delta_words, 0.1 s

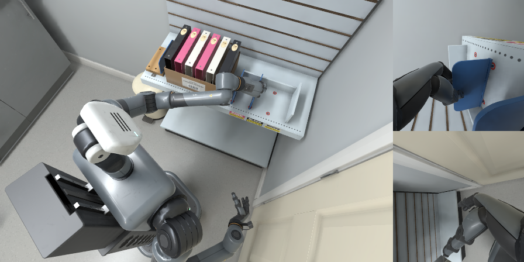R 210 1143 158, -9 17 98, 60 80 -8, 96, tips 17 -13 122, 29 106 123, 6 107 125, -18 107 121. L 288 888 626, 47 62 63, -84 8 54, 0, tips 16 -40 123, 24 -53 125, 6 -54 124, -13 -48 120. Base. Camera 1752, 0 91 41, 100 0 0

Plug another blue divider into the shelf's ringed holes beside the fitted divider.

R right 1 down 1 away 1 tipaway 0 L left 2 down 20 away 1 tipleft 1t507467483i498524488m500509495r500505498 B500500500
